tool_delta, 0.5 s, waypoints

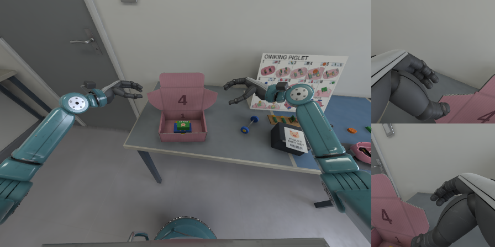R 185 319 434, -86 51 4, -5 -16 99, 73, tips 15 3 124, 21 90 125, 4 90 125. L -202 323 452, 91 37 21, 22 0 -98, 40, tips 15 -19 124, 21 -75 126, 4 -74 125. Base. Camera 1284, 0 76 64, 100 0 0

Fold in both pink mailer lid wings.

R500525513483516528501t500500500i500500500m500500500 L500500500500500500499t500500500i500501500m500500500
